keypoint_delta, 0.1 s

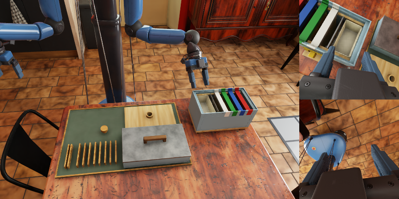R -666 641 802, 0 100 0, -100 0 8, 94. L 259 643 756, 22 73 -64, -93 -4 -36, 62. Base. Camera 843, 2 70 71, 100 -2 0

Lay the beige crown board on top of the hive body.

R500500500 L455493459506517517501517530 B500500500
